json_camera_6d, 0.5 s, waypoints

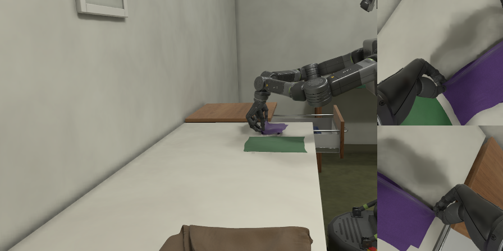R 409 -31 1999, 42 90 10, -86 36 35, 0, tips 15 40 124, 23 47 125, 6 48 126, -11 43 56, -22 42 50. L 348 16 1800, 40 91 6, 83 -34 -43, 0, tips 15 -37 125, 24 -51 126, 7 -51 126, -10 -43 56, -22 -42 51. Base. Camera 1227, -7 -97 -21
{"right": {"position": [0.409, -0.031, 1.999], "rotation": [-0.284, 0.230, -0.931, -0.862, 0.363, 0.353], "gripper": 0.000, "thumb": [0.015, 0.040, 0.124], "index": [0.023, 0.047, 0.125], "middle": [0.006, 0.048, 0.126], "ring": [-0.011, 0.043, 0.056], "little": [-0.022, 0.042, 0.050]}, "left": {"position": [0.348, 0.016, 1.800], "rotation": [0.377, -0.222, 0.899, 0.833, -0.343, -0.434], "gripper": 0.000, "thumb": [0.015, -0.037, 0.125], "index": [0.024, -0.051, 0.126], "middle": [0.007, -0.051, 0.126], "ring": [-0.010, -0.043, 0.056], "little": [-0.022, -0.042, 0.051]}, "base": [0.000, 0.000, 0.000]}

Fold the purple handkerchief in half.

{"right": {"position": [0.407, -0.030, 2.001], "rotation": [-0.283, 0.229, -0.931, -0.863, 0.363, 0.352], "gripper": 0.000, "thumb": [0.019, 0.067, 0.110], "index": [0.019, 0.035, 0.118], "middle": [0.005, 0.035, 0.117], "ring": [-0.011, 0.042, 0.056], "little": [-0.022, 0.041, 0.051]}, "left": {"position": [0.346, 0.017, 1.799], "rotation": [0.376, -0.220, 0.900, 0.834, -0.343, -0.433], "gripper": 0.000, "thumb": [0.016, -0.051, 0.121], "index": [0.023, -0.047, 0.124], "middle": [0.006, -0.046, 0.123], "ring": [-0.010, -0.043, 0.057], "little": [-0.021, -0.041, 0.052]}, "base": [0.000, 0.000, 0.000]}
